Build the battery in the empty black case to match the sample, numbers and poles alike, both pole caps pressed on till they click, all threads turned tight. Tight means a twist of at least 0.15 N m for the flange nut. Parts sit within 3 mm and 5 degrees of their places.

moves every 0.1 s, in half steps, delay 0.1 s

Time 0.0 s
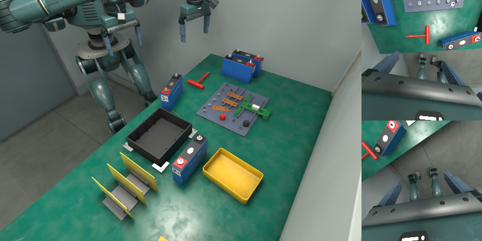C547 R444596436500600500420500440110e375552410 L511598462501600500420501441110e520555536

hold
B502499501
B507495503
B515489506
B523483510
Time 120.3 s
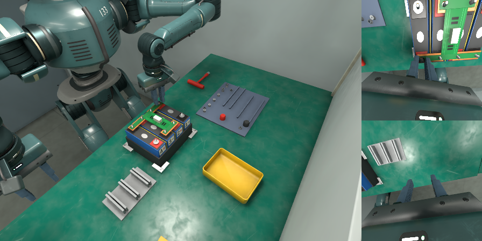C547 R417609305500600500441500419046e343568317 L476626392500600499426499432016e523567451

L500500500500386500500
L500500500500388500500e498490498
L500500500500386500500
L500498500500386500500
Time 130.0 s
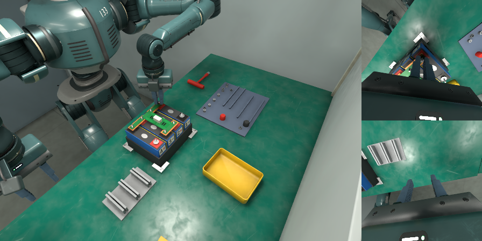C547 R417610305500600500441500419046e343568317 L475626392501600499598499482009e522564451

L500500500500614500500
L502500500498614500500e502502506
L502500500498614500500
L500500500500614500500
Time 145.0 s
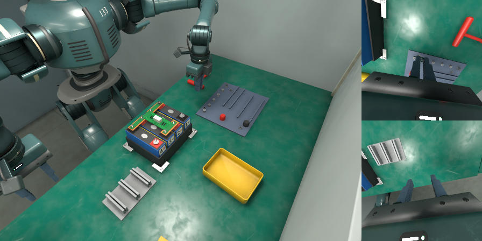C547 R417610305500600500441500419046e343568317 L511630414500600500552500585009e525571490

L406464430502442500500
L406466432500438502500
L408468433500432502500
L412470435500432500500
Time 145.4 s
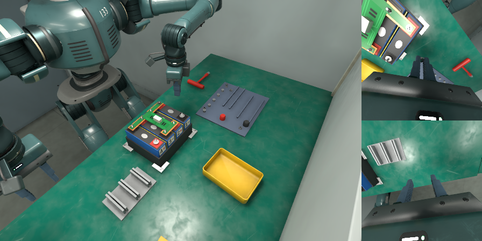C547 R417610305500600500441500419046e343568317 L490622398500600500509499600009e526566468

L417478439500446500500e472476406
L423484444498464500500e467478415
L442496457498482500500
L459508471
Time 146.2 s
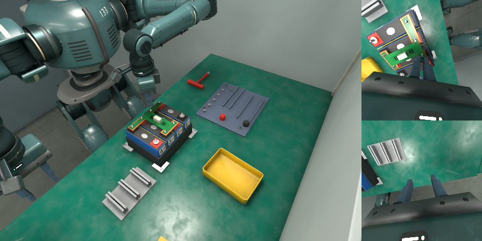C547 R417610305500600500441500419046e343568317 L469618382500600500473500596009e517561440

L500510500
L500520502
L498522502500500502500
L498520502
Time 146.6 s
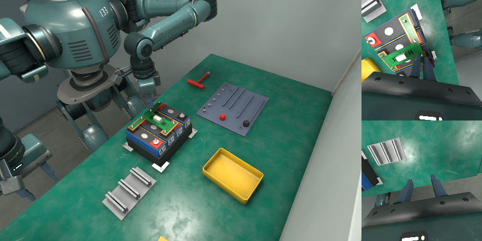C547 R417610305500600500441500419046e343568317 L469621383500600500473500596009e518562440

L500518500
L500514500
L500510500
L500510500
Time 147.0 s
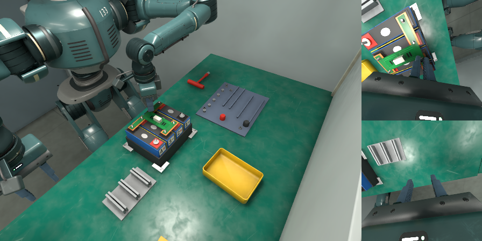C547 R417610305500600500441500419046e343568317 L469625383499600500473500596009e518564440

hold
hold
L500502500500546500500
L502502500498594500500
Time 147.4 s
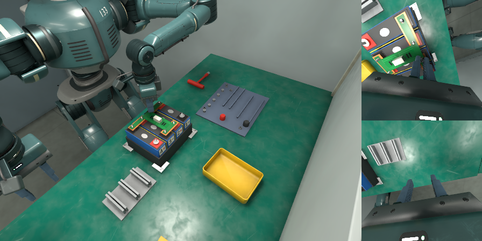C547 R417610305500600500441500419046e343568317 L469625383499600500478500598009e518565440

L502502500498610500500
L502502500500612500500
L502502500500610500500
L502502500500610502500
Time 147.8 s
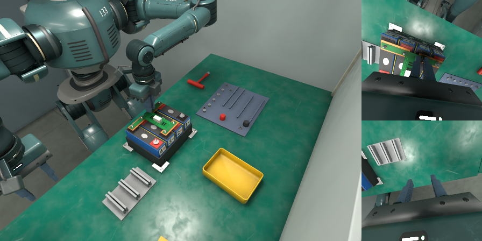C547 R417610305500600500441500419046e343568317 L469625383499600500548500587009e518566440

L502502500498612502500e498498498
L502502500498612500500
L502502500498612500500
L502502500500612500500
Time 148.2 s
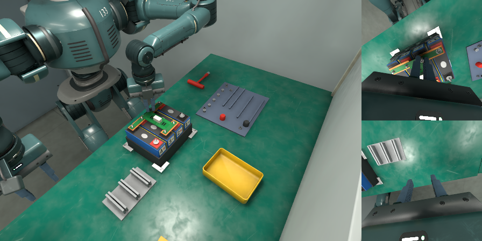C547 R417610305500600500441500419046e343568317 L469625383500600501599500511009e518567440

L500502500500610500500
L500502500498612502500
L500502500498612502500
L500502500500610502500
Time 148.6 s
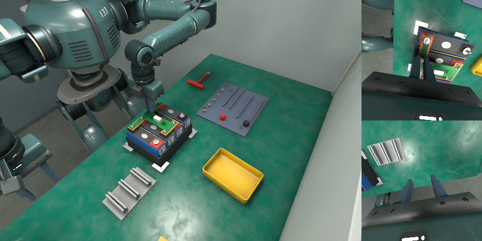C547 R417610305500600500441500419046e343568317 L469625383501600501574500433009e518568439

L500502500500612500500
L500502500500610502500
L500502500500610502500e500502500
L500502500498610502500
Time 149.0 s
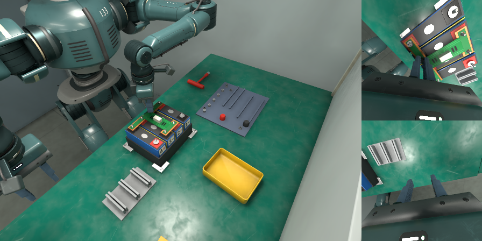C547 R417610305500600500441500419046e343568317 L469626383501600501499501400009e518569439

L500502500498610502500
L500502500500610500500
L500502500500612500500
L500502500500612502500
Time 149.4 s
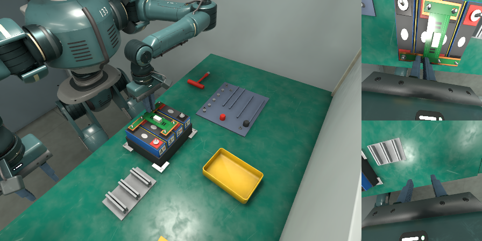C547 R417610305500600500441500419046e343568317 L469626383502600500424501435009e518570439

L500502500500610502500e502496504
L500502500500610500500
L500502500498610500500
L500502500500602502500
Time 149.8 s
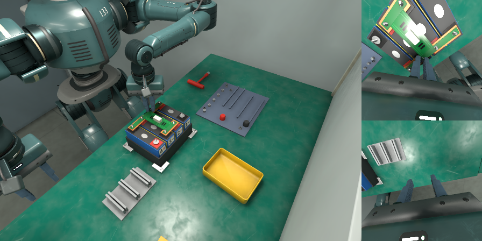C547 R417610305500600500441500419046e343568317 L469626383501600499400501503009e518570440

L500502500500562502500
L500502500500522500500
hold
hold
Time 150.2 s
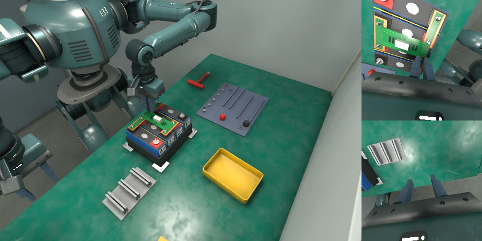C547 R417610305500600500441500419046e343568317 L469626383500600499414501551009e518571440

L500502500500500500510
L500502500500500500507
hold
hold
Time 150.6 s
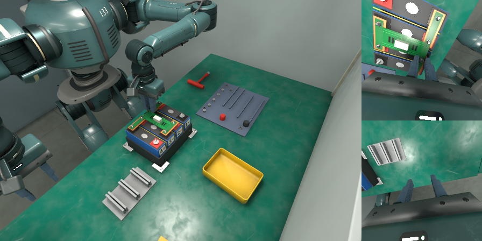C547 R417610305500600500441500419046e343568317 L469626383500600499414501551016e518571440

L500498500500472500500
L500498500500426500500
L500498500500396500500
L500498500502388500500
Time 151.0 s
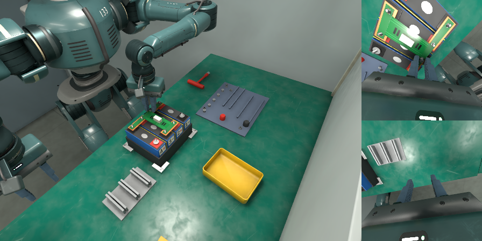C547 R417610305500600500441500419046e343568317 L469626383500600499401500516016e518571440

L500498500502388500500
L500498498500386498500
L500500500500386498500
L500500500502386500500e500490500
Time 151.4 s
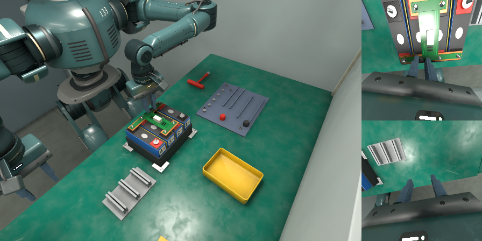C547 R417610305500600500441500419046e343568317 L469625383501600499417501444016e518570439

L500500500502386500500
L500500500500386500500
L502500500500388500500
L502500502502386500500
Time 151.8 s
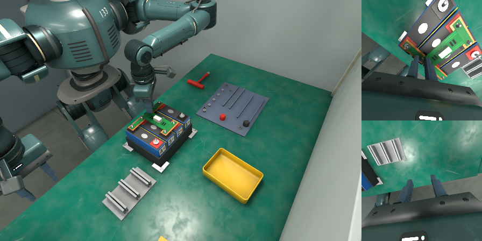C547 R417610305500600500441500419046e343568317 L469625383501600500501500400016e518569439

L500500500502386498500
L500500500502384498500
L500500500500386500500
L500500500500386500500
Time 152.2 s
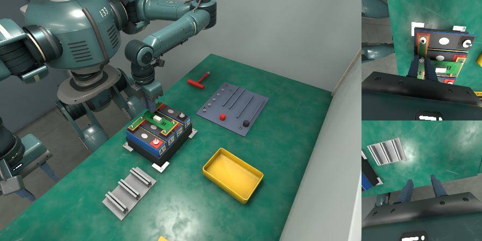C547 R417610305500600500441500419046e343568317 L469625383500600501577501437016e518568439

L498500500502388498500
L498500500502386498500
L500500500500386500500e500492502
L500500500500386500500
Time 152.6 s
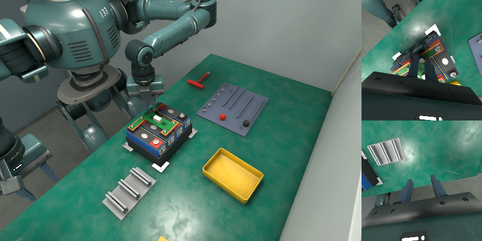C547 R417610305500600500441500419046e343568317 L468625383500600501598500518016e518568439

L500500500502384498500
L500502500502388498500
L500500500500388500500
L500500500500386500500e502488506
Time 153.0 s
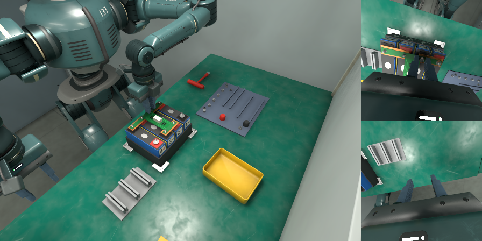C547 R417610305500600500441500419046e343568317 L468626383499600501550500587016e518566440

L500500500500412500500
L500500500502458500500
L500500500502490500484
hold
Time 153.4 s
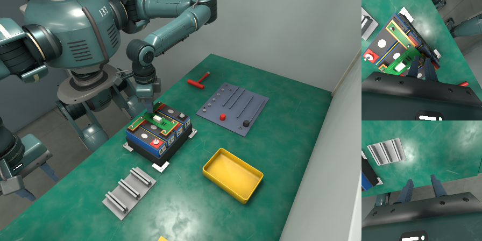C547 R417610305500600500441500419046e343568317 L469625383499600500500500600016e518565440

hold
hold
L500500500500526500500
L500500500498572500500
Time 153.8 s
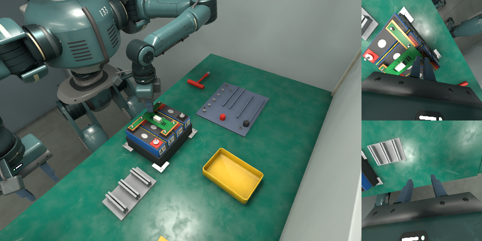C547 R417610305500600500441500419046e343568317 L469625383499600500503500600009e518564440

L500500500498604500500
L500500500498612500500
L500500500500614502500
L500500500500614502500
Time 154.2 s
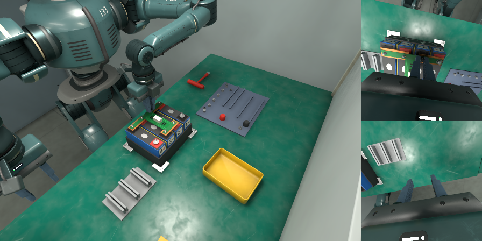C547 R417610305500600500441500419046e343568317 L469625383500600501572500570009e518566440

L500500500498614502500
L500500500498614502500
L500500500498616502500
L500500500498614500500e500498500
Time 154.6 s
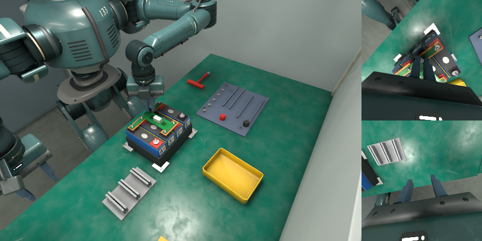C547 R417610305500600500441500419046e343568317 L469625383500600502599500489009e518568439

L500500500498614500500
L500500500500614502500
L500500500500614502500
L500500500498614502500
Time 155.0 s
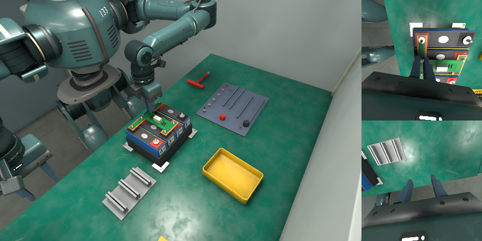C547 R417610305500600500441500419046e343568317 L469625383501600501556501417009e518568439

L502500500498616502500
L502500500500616502500
L502500500500616500500
L500500500500614500500e500496500
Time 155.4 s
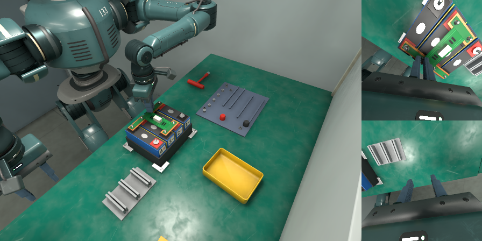C547 R417610305500600500441500419046e343568317 L469626383501600500482500402009e518570439

L500500500500614500500
L500500500500612500500
L500500500500614502500
L500500500498616502500
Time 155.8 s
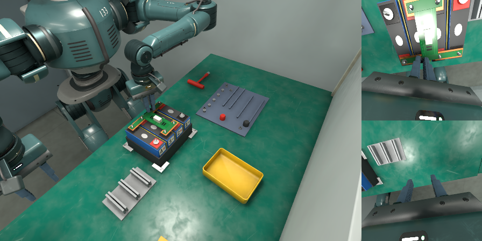C547 R417610305500600500441500419046e343568317 L469626383501600500408501460009e518570439

L500500500498614502500
L500500500500614500500
L500500500500588500500
L500500500500542500500
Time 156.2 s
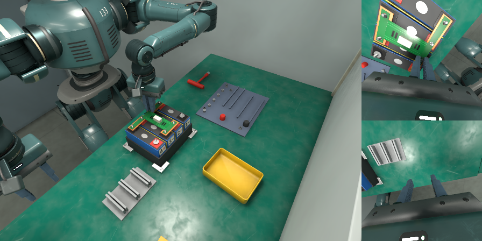C547 R417610305500600500441500419046e343568317 L469626383500600499410500543009e518571440

hold
hold
L500500500500500500510
L500500500500500500507
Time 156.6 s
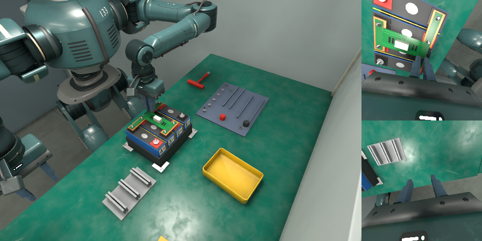C547 R417610305500600500441500419046e343568317 L469626383500600499414500552009e518571440

hold
hold
L500500500500492500500
L500500500500452500500e500494500
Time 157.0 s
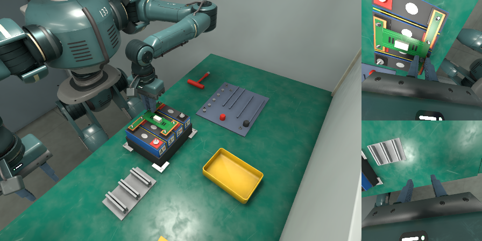C547 R417610305500600500441500419046e343568317 L469626383500600499414500551016e518571440

L500500500500408500500
L500500500500390500500
L500502500502386500500
L500500500502386500500
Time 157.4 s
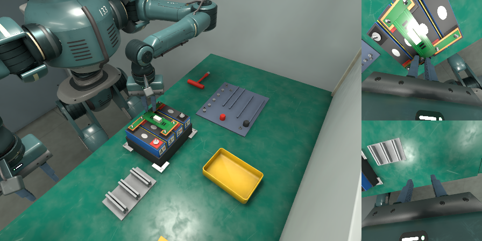C547 R417610305500600500441500419046e343567317 L469626383501600499401500485016e518570440

L500500500500386498500e500490500
L500498500500386498500
L500498500502386500500
L500500500502386500500
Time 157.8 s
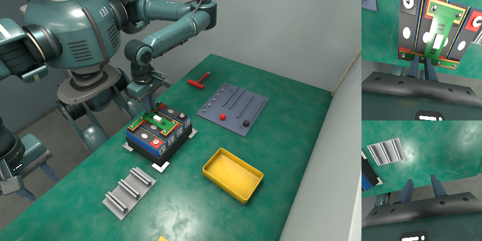C547 R417610305500600500441500419046e343568317 L469625383501600500447501415016e518569439

L500502500500386500500
L500500500500388500500
L500500502502386500500
L502500500502384498500
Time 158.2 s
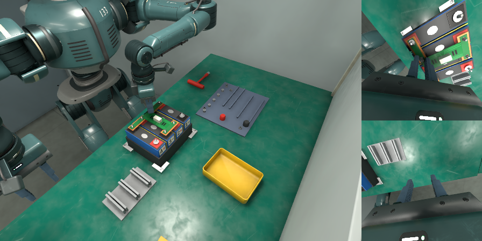C547 R417610305500600500441500419046e343568317 L469626383501600501531501405016e518569439

L500500500500386498500e498490498
L500500500500386498500
L500500500500386500500
L500500500500386500500
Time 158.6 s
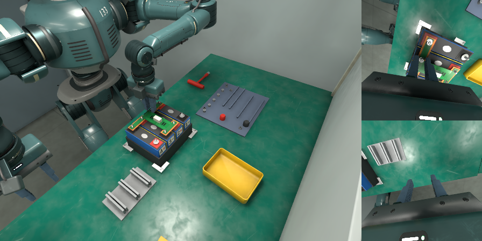C547 R417610305500600500441500419046e343568317 L469626383501600501593500463016e518568439

L500500500502388500500
L500500500502386500500
L500500500502384500500e500490502
L500500500500384498500
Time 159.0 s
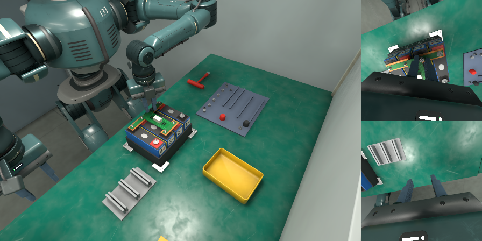C547 R417610305500600500441500419046e343568317 L469626383499600501588500547016e518568440

L500500500500386498500
L500500500502386500500
L500500500502396500500
L500500498500434500500
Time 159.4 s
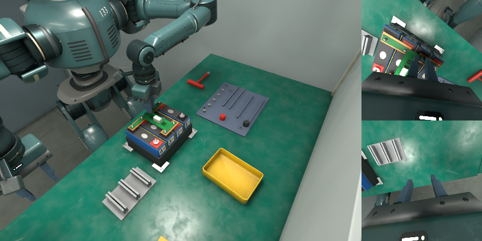C547 R417610305500600500441500419046e343568317 L469626383499600500521500598016e518566440

L498500500500478500484
L500500500
hold
hold
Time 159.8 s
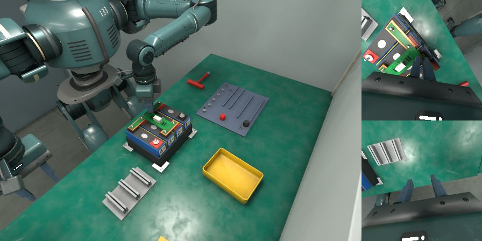C547 R417610305500600500441500419046e343568317 L469626383499600500502500600009e518565440

L500500500500508500500
L500500500500548500500
L500500500500592500500
L500500500498612500500
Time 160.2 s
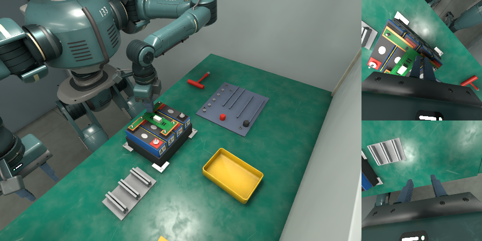C547 R417610305500600500441500419046e343568317 L469626383499600500527500596009e518566440

L500500500498612502500
L500500500498612502500e500502500
L500500500498616500500
L500500500498614500500
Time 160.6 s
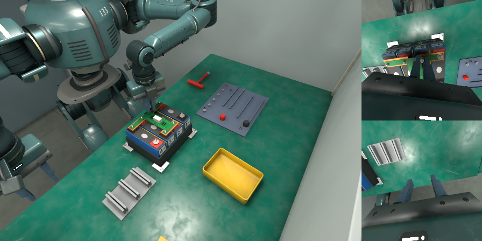C547 R417610305500600500441500419046e343568317 L469626383499600501591500541009e518567440

L500500500500614502500
L500500500500614502500
L500500500498612502500
L500500500498614502500
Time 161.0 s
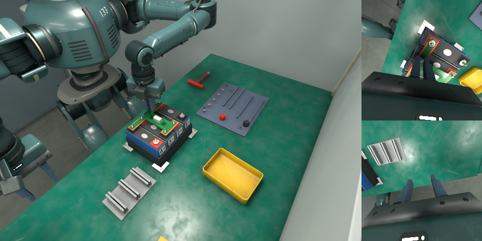C547 R417610305500600500441500419046e343568317 L469626383500600502590500457009e518568439

L500500500498614502500e498498498
L500500500498614500500
L502500500500614500500
L502500500500614502500
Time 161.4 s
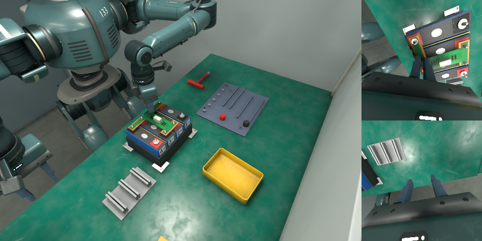C547 R417610305500600500441500419046e343568317 L469626383502600500525500403009e518568439

L502500500500614502500
L500500500500612500500
L500500500500614500500
L500500500500614502500
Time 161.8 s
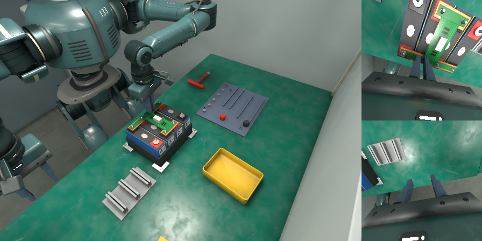C547 R417610305500600500441500419046e343568317 L469626383502600500442501418009e518570439

L500500500498614502500
L500500500498612500500e502496504
L500500500500614500500
L500500500500616500500
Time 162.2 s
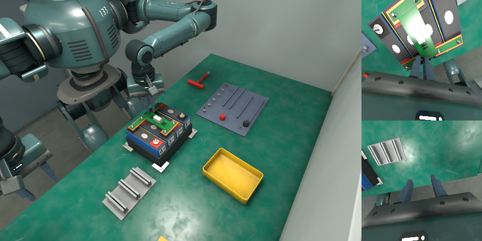C547 R417609305500600500441500419046e343568317 L469626383501600499400501491009e518570440

L500500500500606500500
L500500500500564500500
L500500500500524500500
hold
